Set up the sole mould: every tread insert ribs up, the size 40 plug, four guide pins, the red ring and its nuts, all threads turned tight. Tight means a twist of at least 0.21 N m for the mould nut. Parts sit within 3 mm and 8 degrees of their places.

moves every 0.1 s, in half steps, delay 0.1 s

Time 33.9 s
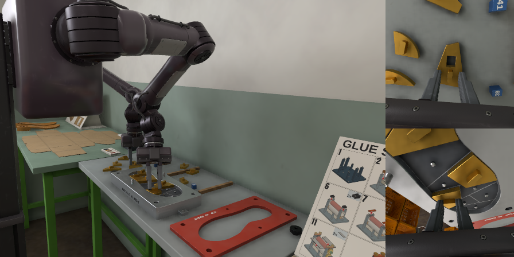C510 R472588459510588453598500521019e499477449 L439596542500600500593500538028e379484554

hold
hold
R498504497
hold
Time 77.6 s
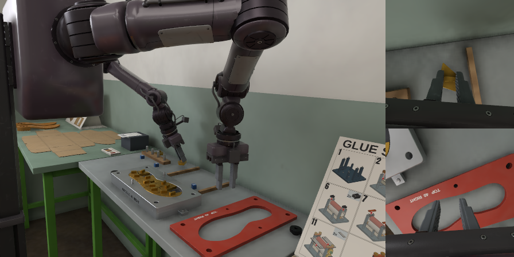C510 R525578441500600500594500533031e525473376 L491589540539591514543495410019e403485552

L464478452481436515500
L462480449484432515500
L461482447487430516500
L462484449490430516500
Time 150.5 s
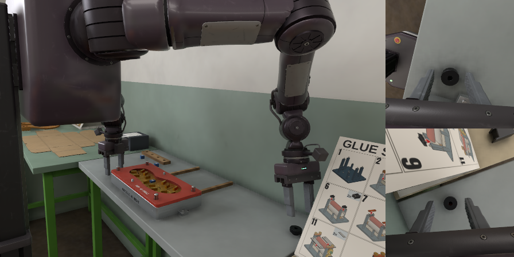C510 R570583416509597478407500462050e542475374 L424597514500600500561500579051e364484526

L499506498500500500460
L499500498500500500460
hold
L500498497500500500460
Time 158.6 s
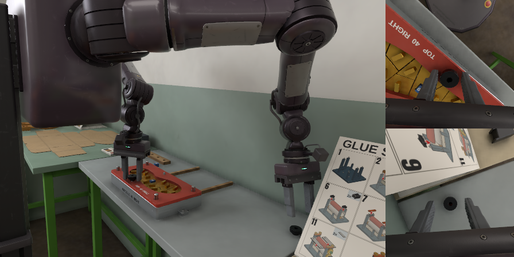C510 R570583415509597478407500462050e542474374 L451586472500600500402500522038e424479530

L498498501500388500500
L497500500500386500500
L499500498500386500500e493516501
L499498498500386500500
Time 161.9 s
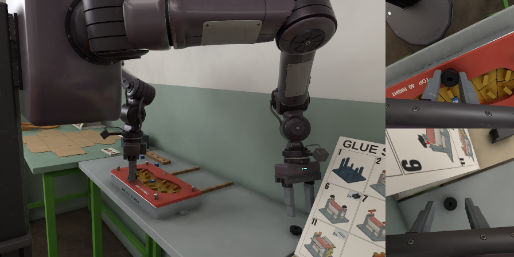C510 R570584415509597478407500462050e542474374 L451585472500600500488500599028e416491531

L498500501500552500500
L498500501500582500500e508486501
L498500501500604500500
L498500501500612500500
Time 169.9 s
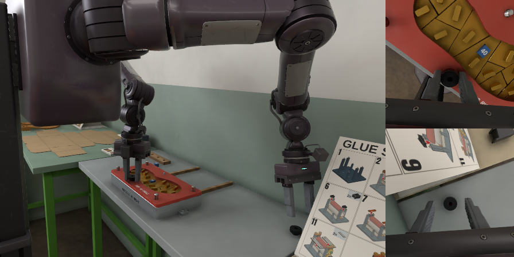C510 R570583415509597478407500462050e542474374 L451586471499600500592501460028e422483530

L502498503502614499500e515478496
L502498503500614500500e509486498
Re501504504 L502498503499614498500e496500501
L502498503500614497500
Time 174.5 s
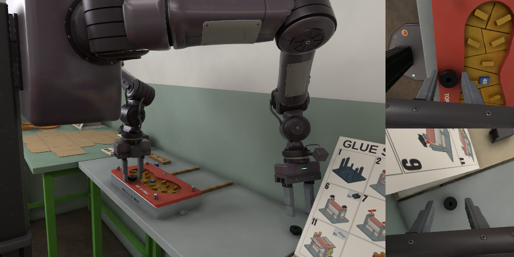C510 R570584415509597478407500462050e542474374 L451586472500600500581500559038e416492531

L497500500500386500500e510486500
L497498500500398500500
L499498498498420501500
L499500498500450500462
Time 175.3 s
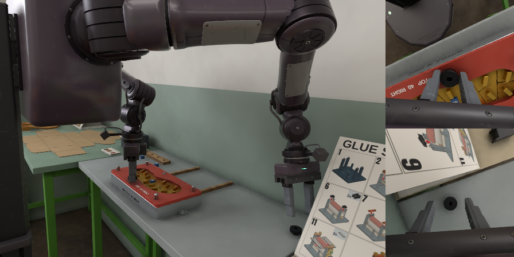C510 R570584415509597478407500462050e542474374 L451586472500600499487501599029e415493531

hold
L498500501500514500500
L498500501500538500500
L498500501500566500500e512484499
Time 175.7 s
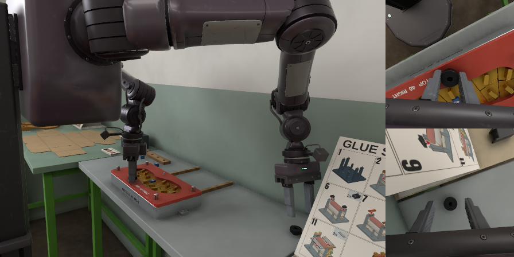C510 R570584415509597478407500462050e542474374 L451586472500600499495500600028e415493531

L498500501500594500500
L498500501500610500500
L498500501502614499500
L498500501500616500500e511482501
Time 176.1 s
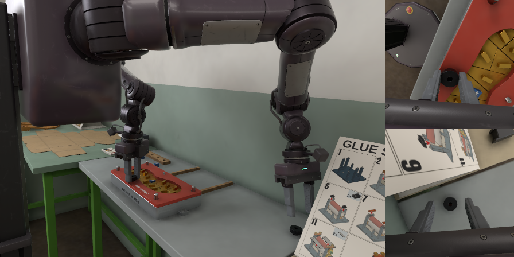C510 R570584415509597478407500462050e542474374 L451586472499600500562501578028e417490531

L500500503500616500500
L500500503502614499500
L500500503502614499500e512482499
L500500503500616500500
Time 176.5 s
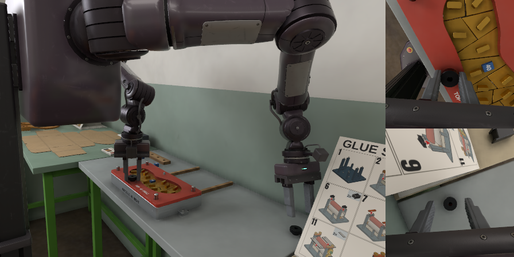C510 R570584415509597478407500462050e542474374 L451586471499600500600501503028e419487531

L501500504500616500500e510480500
L501500504502614499500
L501500504502614499500e516476498
L502500503500616497500
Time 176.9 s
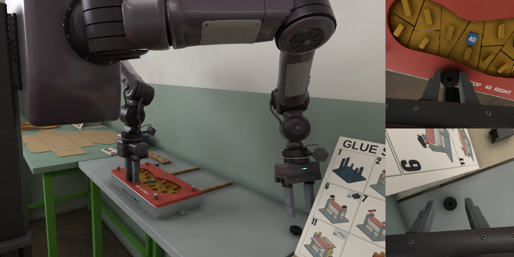C510 R570584415509597478407500462050e542474374 L451586472499600500567501425028e422483530

L502500503500616497500
L502500503502616499500e503492498
L501500502502616499500
L501500502499614498500
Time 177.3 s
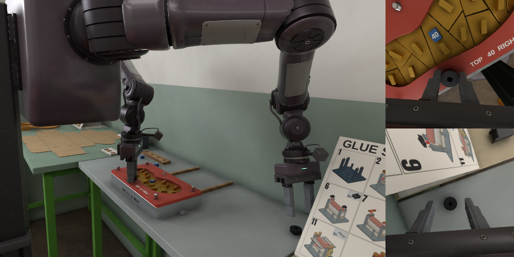C510 R570583415509597478407500462050e542474374 L451586472500600500485500401028e424479529

L503500500499614498500e491506505
L503500500502616499500
L503500500502616499500
L502500499499614498500e495502504
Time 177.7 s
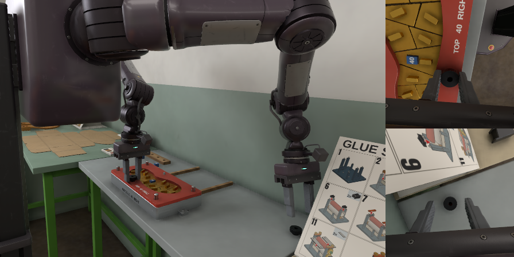C510 R570583415509597478407500462050e542474374 L451586472500600500415500448028e424479529

L500500500499614498500
L500500500500604500500
L500500500502580499500
L500500500500550500500
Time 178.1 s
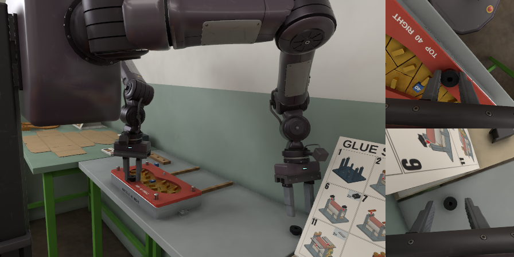C510 R570583415509597478407500462050e542474374 L451586472500600500403500525028e425478529

L500500500500522500500
hold
hold
L500498500500500500510
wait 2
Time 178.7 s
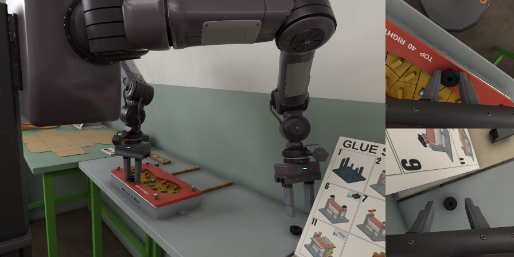C510 R570584415509597478407500462050e542474374 L451586472500600499408500540028e426477529

hold
hold
hold
L497500500500496500500
L496500498500474500500
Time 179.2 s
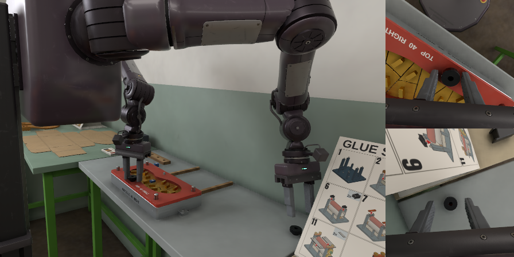C510 R570584415509597478407500462050e542474374 L452586472500600500408500540038e426476529

L496500498500448500500
L497500500502420499500
L497500500502398499500
L499498498500388500500
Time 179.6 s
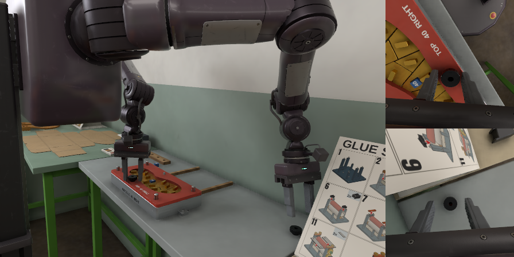C510 R570584415509597478407500462050e542474374 L451586472500600500400500493038e424479529

L499498498500386500500
L497500500499386498500
L497500500499386498500e485512504
L497500500500386500500
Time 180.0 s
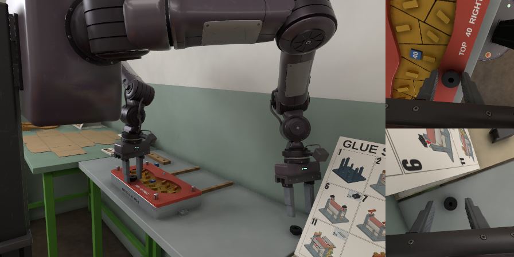C510 R570584415509597478407500462050e542474374 L451586472500600500441500419038e420484531

L499500498500386500500
L499500498500386500500
L498498501500386500500
L497498500500388500500e496510498
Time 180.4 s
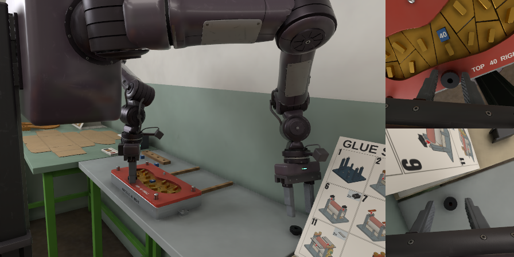C510 R570584415509597478407500462050e542474374 L452586472500600500524500403038e418488531

L497500500501388502500
L499500498500386500500
L499500498500386500500
L497498500500386500500e494510499
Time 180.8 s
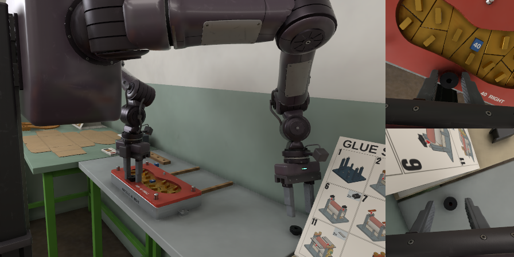C510 R570584415509597478407500462050e542474374 L451586472500600500590500456038e416491531

L497498500500386500500e507488499
L497500500500386500500
L500500497500388500500
L499500498500388500500e502502499
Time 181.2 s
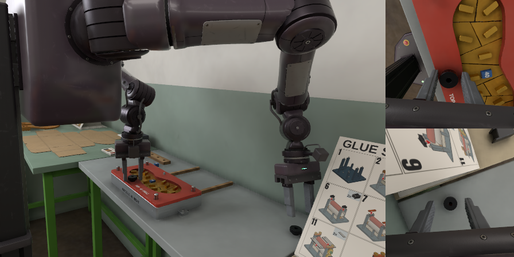C510 R570584415509597478407500462050e542474374 L451586472500600500591500541038e416491531

L497498500500386500500e509488498
L497498500500386500500
L499500498500390500500e496508501
L497500500500410500500
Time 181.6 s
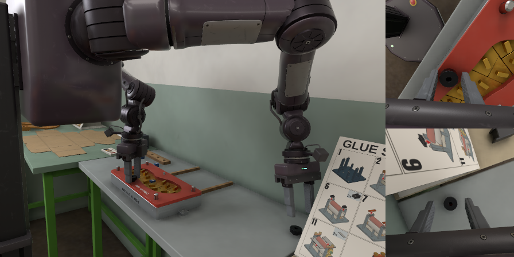C510 R570584415509597478407500462050e542474374 L451586472500600500528500596038e416492531

L497498500500434500462
L497498500500464500500
hold
L499500498
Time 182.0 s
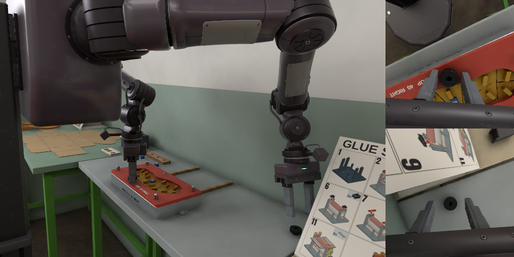C510 R570584415509597478407500462050e542474374 L451586472500600500487500599038e415494531

hold
L498500501500500500500
L498500501500504500500
L498500501500526500500
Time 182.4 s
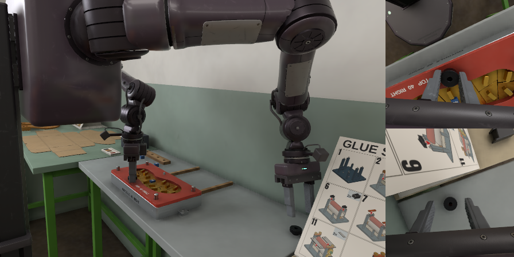C510 R570584415509597478407500462050e542474374 L451586472500600500487500599028e415494531

L498500501500552500500
L498500501500578500500e508486501
L498500501500600500500
L498500501500610500500
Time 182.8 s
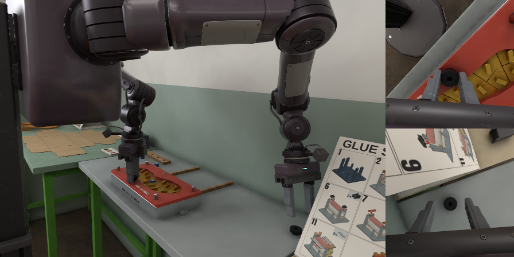C510 R570584415509597478407500462050e542474374 L451586472500600500533500594028e416492531

L497500502500612500500e510482500
L498500504500610500500
L498500504500610500500
L498500504502612499500
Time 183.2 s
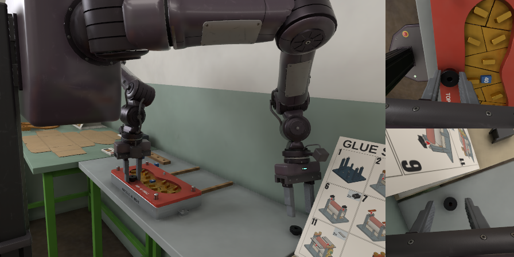C510 R570584415509597478407500462050e542474374 L451586471499600500592501539028e418489531

L500500503502612499500e515482496
L501500504502612499500
L501500504502610499500
L501500504502610499500e513476500
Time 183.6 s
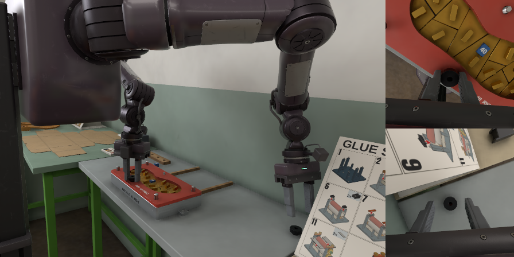C510 R570584415509597478407500462050e542474374 L451586471500600500590500456028e420486530

L501500504502612499500
L502500503502612499500
L502500503500610500500
L502500503500610500500e515478496
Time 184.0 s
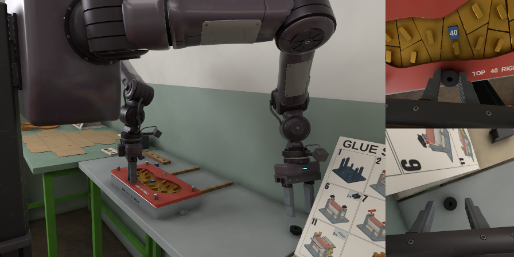C510 R570584415509597478407500462050e542474374 L451586472500600500528500404028e423482530

Re501502507 L502500503500612497500e504488499
L503500500500612497500e497502502
L503500500500608497500
L503500500499590498500
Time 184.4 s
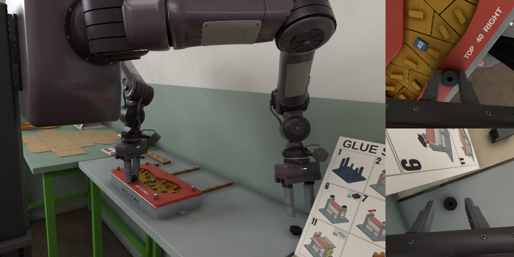C510 R570584415509597478407500462050e542474374 L451586472500600500447500415028e424480529

L503500500500570500500e494508502
L503500500500562500500
L502500499499560498500
L502500499499560498500
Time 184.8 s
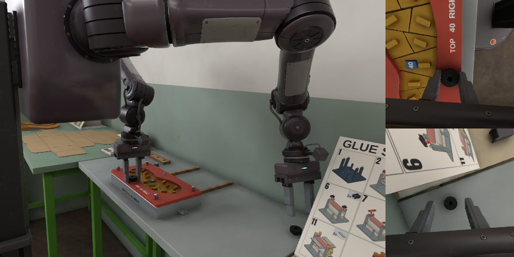C510 R570583416509597478407500462050e542473374 L451586472500600500411500455028e424480530

L502500499499560498500
L500500500502562499500e498506501
L500500500502562499500e495512504
L500500500500562500500
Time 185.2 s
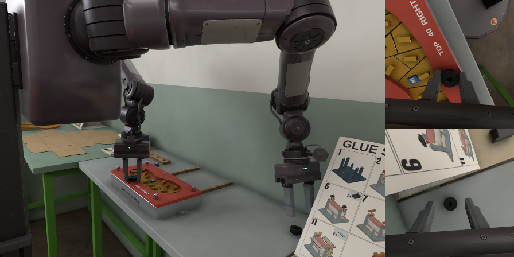C510 R570584415509597478407500462050e542474374 L451587472500600500400500497029e424479529

L500500500500560500500
L500500500499550498500
L500498500499534498500
L500498500502516499500
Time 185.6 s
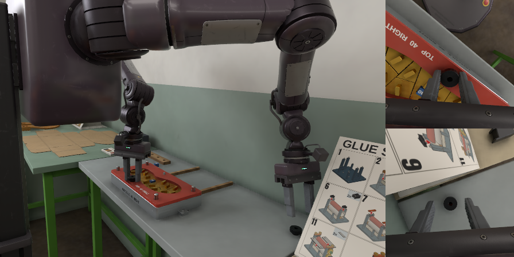C510 R570584415509597478407500462050e542474374 L451587472500600499407500536029e424479529

hold
L499498498500502500500
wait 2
L499498498500516500500
L499498498500532500500
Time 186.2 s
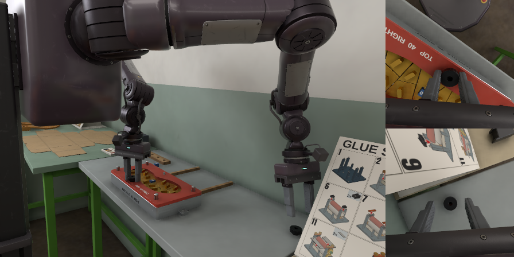C510 R570584415509597478407500462050e542474374 L451587472500600500408500539028e424478529

L499498498500536500500
L499498498500534500500
L499498498500522500500
hold
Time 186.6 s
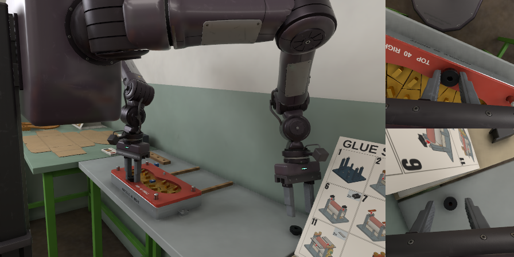C510 R570584415509597478407500462050e542474374 L451587472500600500419500559029e425477529

hold
R497508502500490500500
R497518505500478500500
R495524507500474500500e501518507
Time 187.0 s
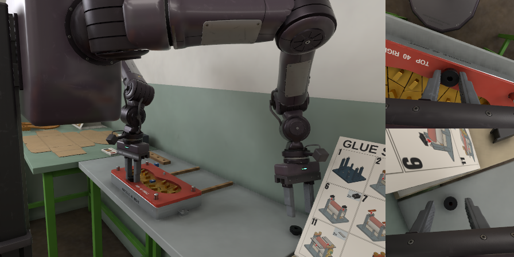C510 R570584416510597478409500459050e542474374 L451587472499600500421500562029e426477529

R495528507500476500500e501532504
R495530504500480500500e503536500
R497528502500484500500e500534503
R498526501e499526508
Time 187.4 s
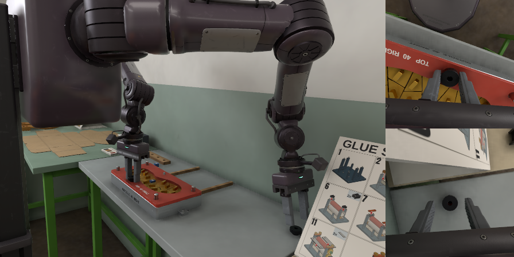C510 R570591417513597480417499444050e542479374 L451587472499600500421500562029e425477529

R497524500502496499500
R496518498
R497512500500500500460 L499500498499502498510
R497506500500500500460 L499500498499502498509
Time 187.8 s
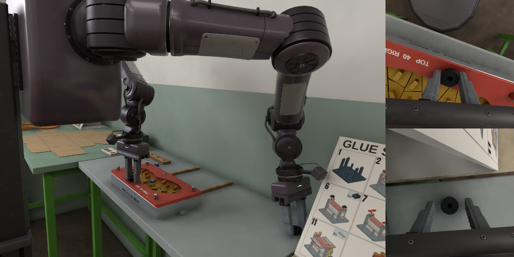C510 R570596417514597481420500440050e542483375 L451587472499600500421500562029e426477529

R499500498500500500460 L499500498500500500500
hold
R499498498500500500460
L497498500
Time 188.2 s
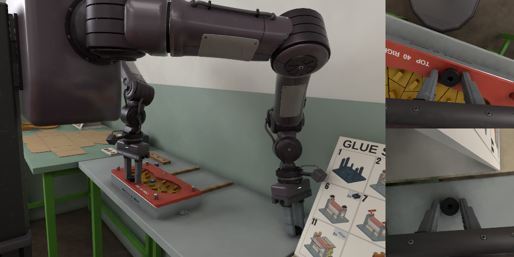C510 R570597417514597480420500440029e542484375 L452587472500600500422500562039e426477529

hold
Re500512503
R497498500e499520496
Re499522496
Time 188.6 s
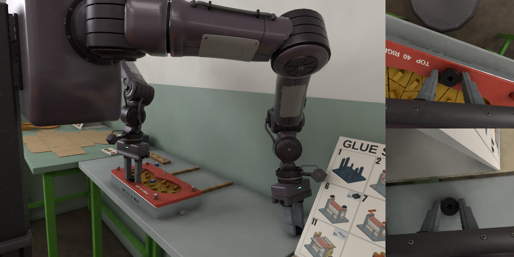C510 R570597418514597480420499440029e542485375 L452586472500600499422500562038e425477529

R499494498 L497492500
R497488500 L497480500
R491480505 L492474503500494500500
R483476511500496500500 L486474514500484500500
